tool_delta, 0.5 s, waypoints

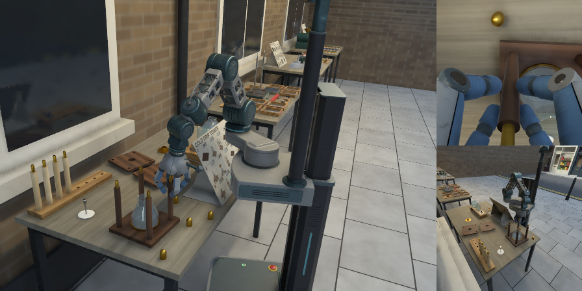R -139 679 1173, -13 99 11, -93 -8 -36, 32, tips 0 -25 157, 25 0 157, 0 25 157, -26 0 157. Base. Camera 835, 2 39 92, 100 -6 0

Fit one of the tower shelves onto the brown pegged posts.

R493504452500500500577t500457500i543500500m500542500r458500501 B500500500
